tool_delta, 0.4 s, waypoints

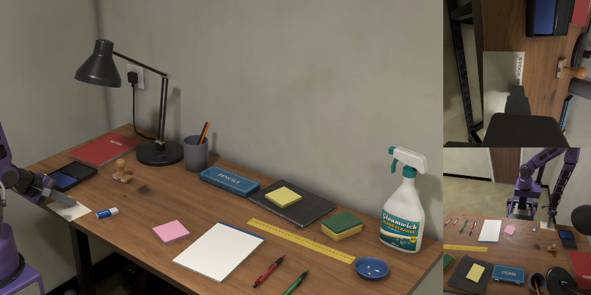R -455 896 1441, 51 69 52, 49 -72 49, 0. Camera 912, -1 45 89, 100 2 0

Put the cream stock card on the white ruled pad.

R499483487502500499500
